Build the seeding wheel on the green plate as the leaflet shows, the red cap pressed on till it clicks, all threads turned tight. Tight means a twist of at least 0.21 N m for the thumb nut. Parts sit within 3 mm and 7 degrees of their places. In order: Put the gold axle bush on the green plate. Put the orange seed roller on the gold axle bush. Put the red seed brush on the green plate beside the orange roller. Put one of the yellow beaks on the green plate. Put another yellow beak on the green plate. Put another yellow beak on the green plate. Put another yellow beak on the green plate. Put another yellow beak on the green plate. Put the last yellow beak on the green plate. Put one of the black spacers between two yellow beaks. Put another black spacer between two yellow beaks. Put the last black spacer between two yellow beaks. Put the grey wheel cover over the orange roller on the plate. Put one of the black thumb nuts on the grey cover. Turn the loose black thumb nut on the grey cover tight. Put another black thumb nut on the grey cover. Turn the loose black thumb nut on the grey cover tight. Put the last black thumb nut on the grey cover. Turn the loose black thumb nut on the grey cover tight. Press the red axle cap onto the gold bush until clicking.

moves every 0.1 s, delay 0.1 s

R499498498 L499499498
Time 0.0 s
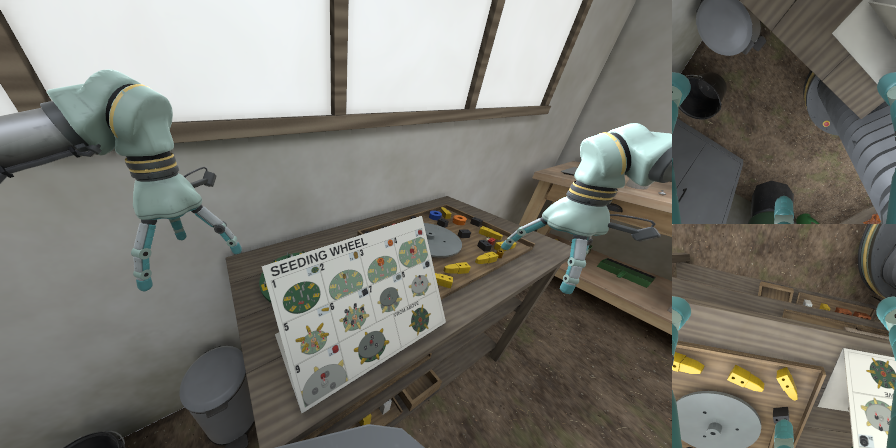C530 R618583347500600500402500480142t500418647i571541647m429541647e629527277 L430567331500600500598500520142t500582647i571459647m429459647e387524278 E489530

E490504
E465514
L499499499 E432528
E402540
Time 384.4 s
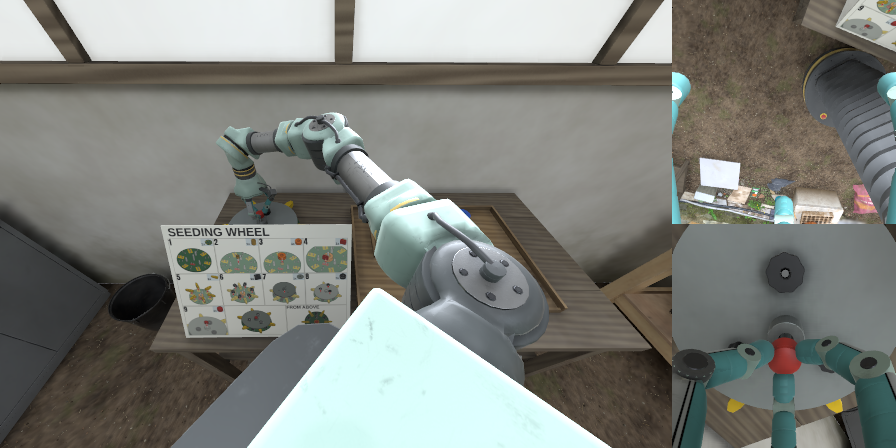C546 R434632385500600500414501449019t500483645i516510646m485508646e497556356 L379561265500600500563500577142t500582647i571459647m429459647e379519196 E450546

R501509498
R501509498
R501509499
R501509499
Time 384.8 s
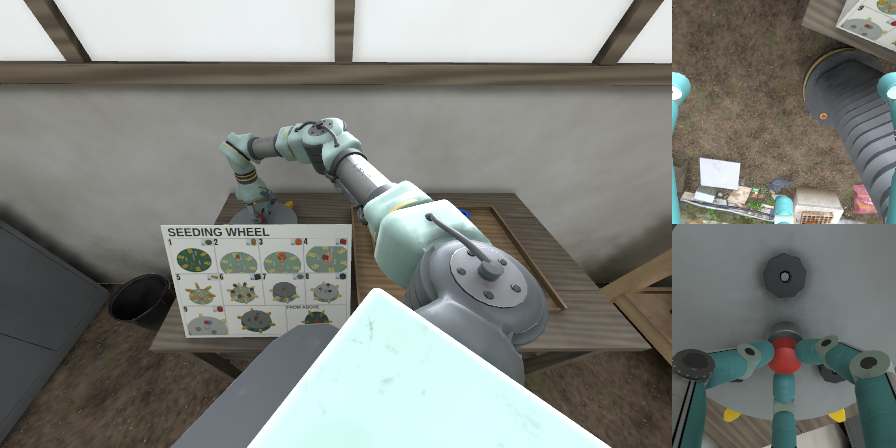C546 R434635385500600501414500449019t500483645i516509646m486508645e496558356 L379561265500600500563500577142t500582647i571459647m429459647e379519196 E450546

R501512499
R501514499
R501515499
hold
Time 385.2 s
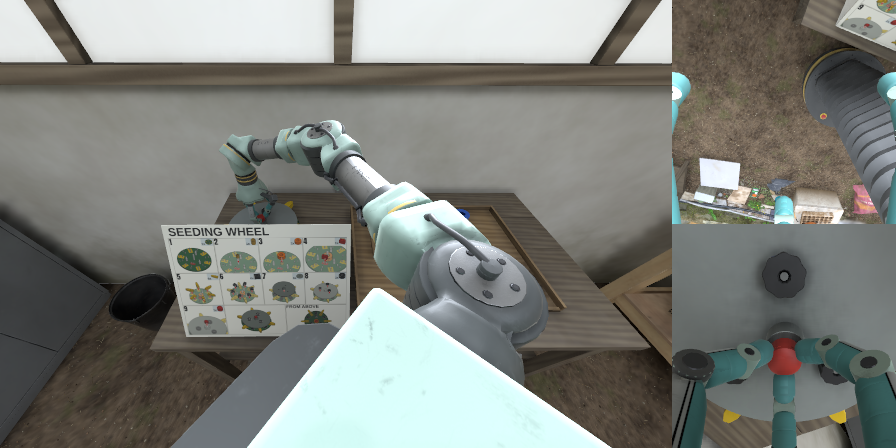C546 R433636386500600501414500449019t500482645i516508645m486508644e495559356 L379560265500600500563500577142t500582647i571459647m429459647e379519198 E450546

R502513499
hold
hold
hold
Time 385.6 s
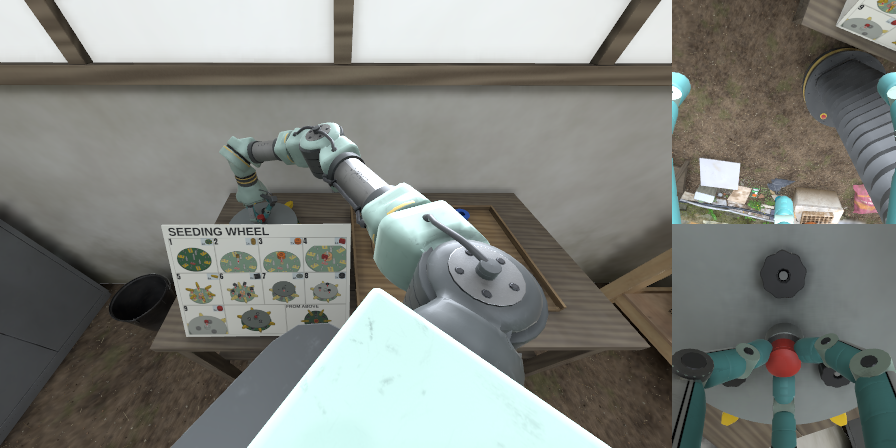C546 R433637386500600501414500449018t500482645i516507645m488507643e495559356 L379561265500600500563500577142t500582647i571459647m429459647e379519198 E450546

R503503498t500522488i472486482m524486485
R503498498t500516493i479490489m517490491
R503495499t500511495i485493493m512493495
R503494499t500508497i488495495m508495497
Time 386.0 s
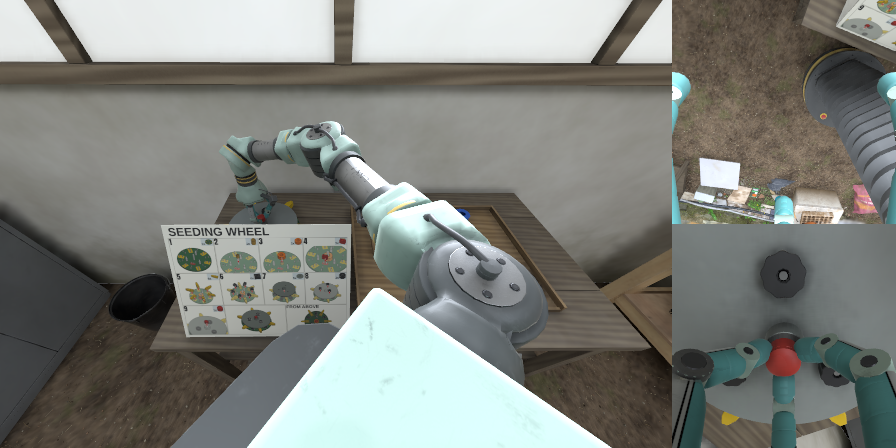C546 R433636385500600501414500449019t500481646i517508646m487507644e496559355 L379561265500600500563500577142t500582647i571459647m429459647e379519197 E450546

R503493498t500507497i491497496m506497498
R502493498t500505498i492498497m504498499
R502494498t500504498i494498497m503499499
Rt500503499i495498498m503499499
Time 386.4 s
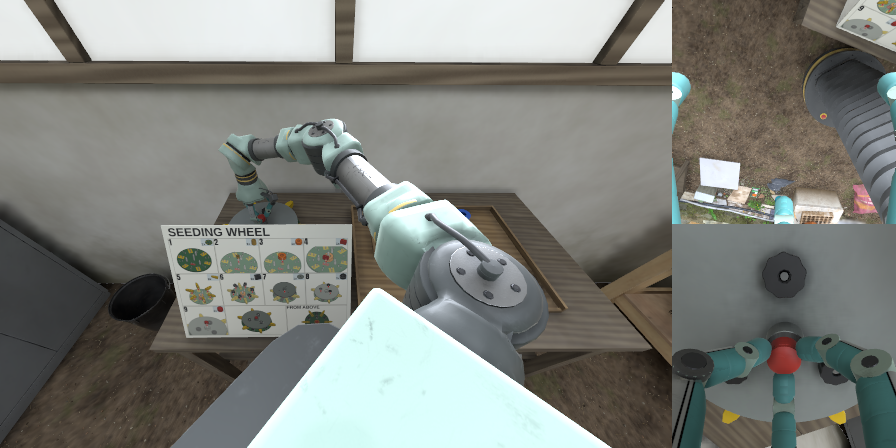C546 R434635385500600501414500449021t500480646i518509646m485509645e497558355 L379561265500600500563500577142t500582647i571459647m429459647e380519196 E450546

Rt500502499i496498498m503499499
Rm502499499
R501496499t500501500i497498499
hold
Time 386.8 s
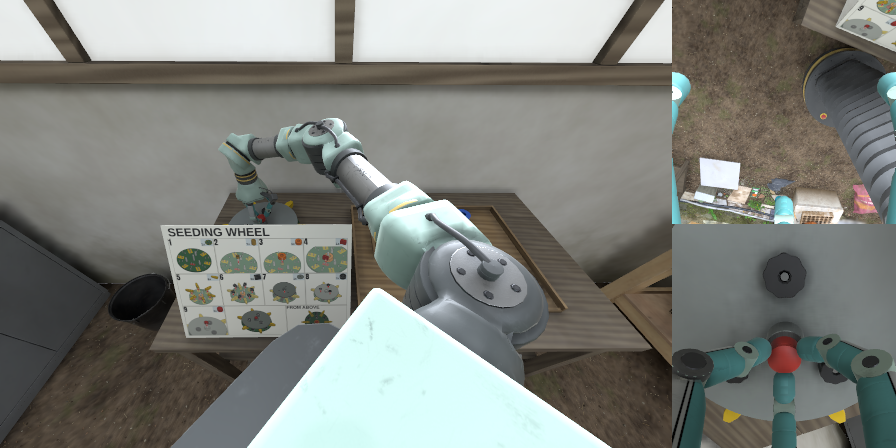C546 R434635385500600500414500449023t500480646i518510646m484509646e497557355 L379560265500600500563500577142t500582647i571459647m429459647e380519196 E450546

Rm502499499
Ri498499499
Rt500500499i499500500m501500500
Rt500499500i501500500m499501500
Rt500497500i502501500m498501500
Rt500496500i503502499m496502500
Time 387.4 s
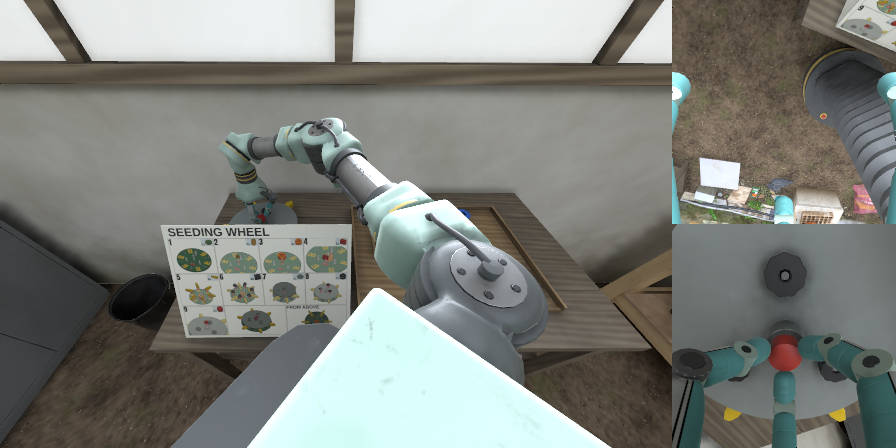C546 R434634385500600501414500449025t500479647i520510647m484510646e496557356 L379561265500600500563500577142t500582647i571459647m429459647e379519196 E450546

Rt500495500i504502499m495502500
Rt500495500i504503500m494503501
Rt500496500m495503501
hold
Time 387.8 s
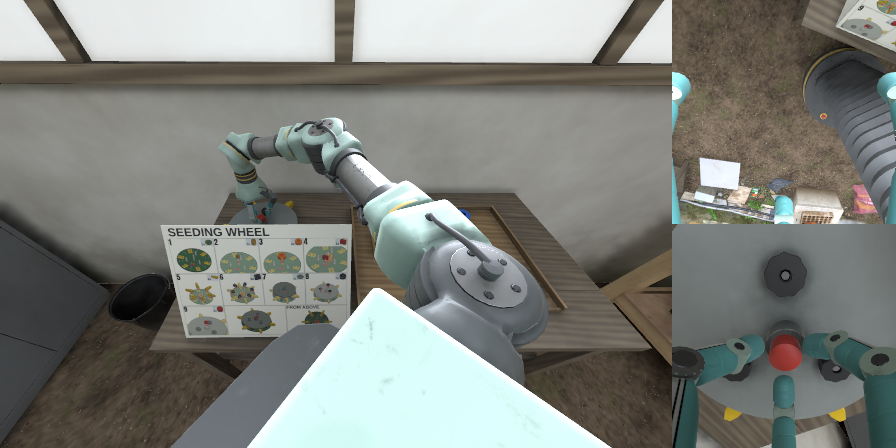C546 R434634385500600501414500449037t500473647i523513647m478513646e496557356 L379561265500600500563500577142t500582647i571459647m429459647e379519196 E450546

hold
R501496498t500496500i503502500m496502500
R501482498t500488500i511507500m489506500
R503465499500501500500t500486500i513508500m487508500
R510450504500502500500t500489500
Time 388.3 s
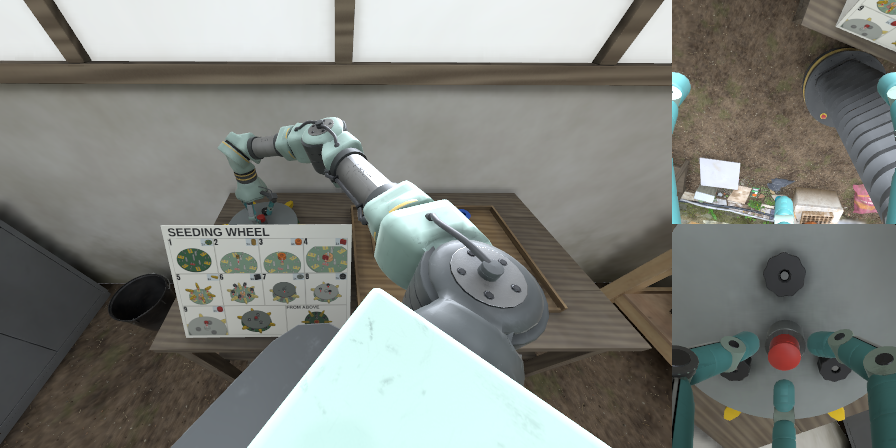C546 R434632385500600500414500449052t500465647i529517647m471517647e497555356 L379561265500600500563500577142t500582647i571459647m429459647e380519196 E450546

R520444509500504500500
R534449517500507500500
R546459523500510500500m499500500
R554468529500512500500
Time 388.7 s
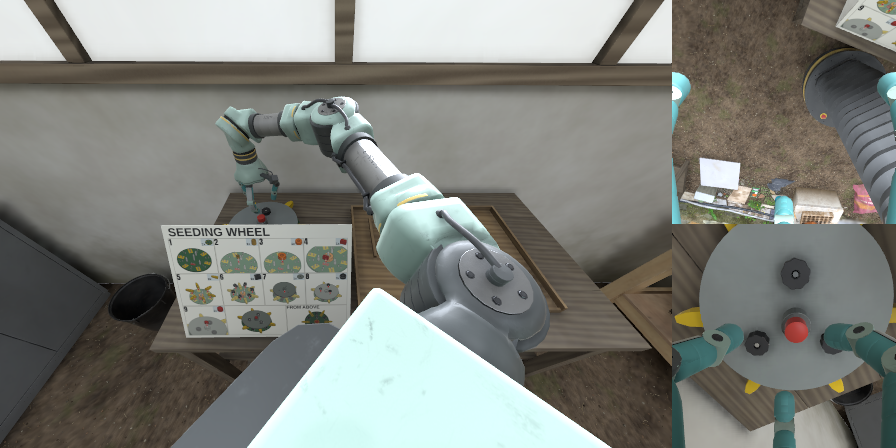C546 R440616389500600501412500453069t500457647i537521647m463522647e506545359 L379561265500600500563500577142t500582647i571459647m429459647e380519196 E450546

R556474530500512500500
R552479527500511500500
R543483522500509500500
R528488513
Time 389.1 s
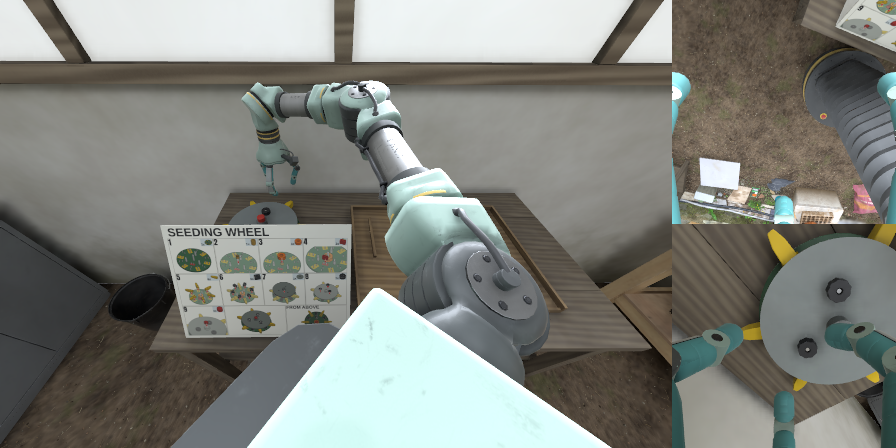C546 R456608398500600501407500465069t500457647i537521647m463521647e518541361 L379560265500600500563500577142t500582647i571459647m429459647e379519196 E450546

R515493506500504499500
hold
hold
R500498498500500500500
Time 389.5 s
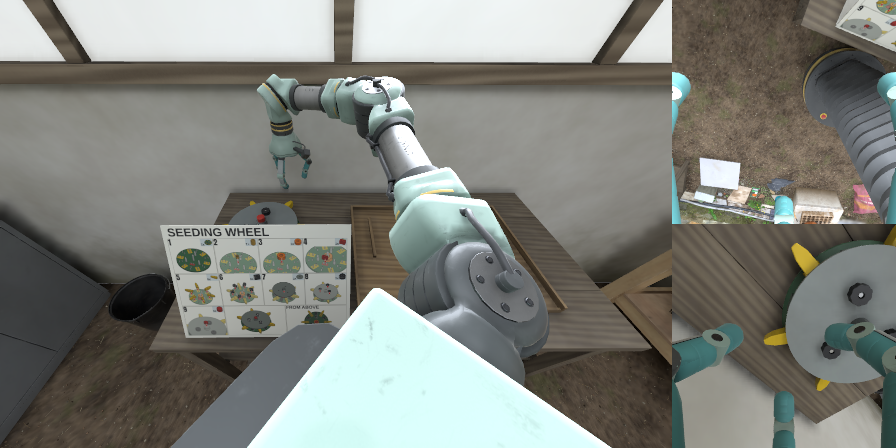C546 R462607401500600500405501469069t500457647i537521647m463521647e520541361 L379561265500600500563500577142t500582647i571459647m429459647e379519196 E450546

hold
hold
hold
hold
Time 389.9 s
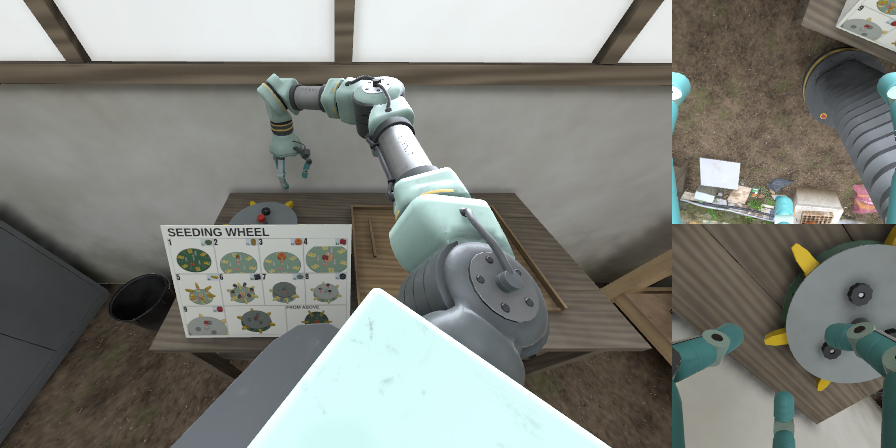C546 R462606401500600500405500469069t500457647i537521647m463521647e520541361 L379561265500600500563500577142t500582647i571459647m429459647e379519196 E450546

hold
hold
hold
hold
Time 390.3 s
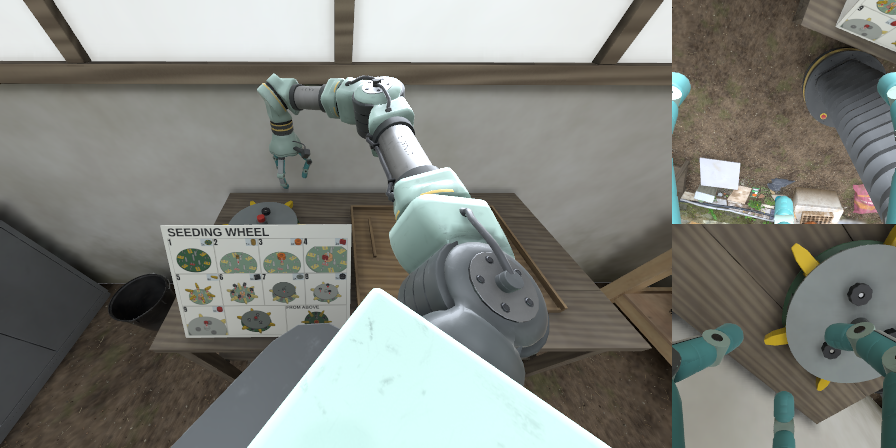C546 R462606401500600500405500469069t500457647i537521647m463521647e520541361 L379561265500600500563500577142t500582647i571459647m429459647e379519196 E450546

done
